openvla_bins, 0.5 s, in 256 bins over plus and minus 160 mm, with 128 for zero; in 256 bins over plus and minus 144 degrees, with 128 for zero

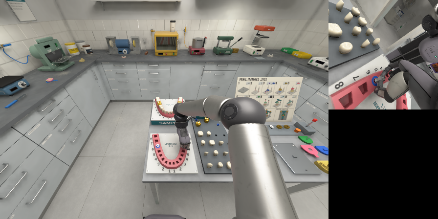R 107 193 588, 0 74 67, 17 66 -73, 4, tips 15 26 90, 17 48 92, 6 38 53, -9 36 47. Base. Camera 567, 0 -74 -67

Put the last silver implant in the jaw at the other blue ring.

129 132 135 128 136 135 0 129 129 128 128 128 128 128 128 128 128 129 127 128 128 128
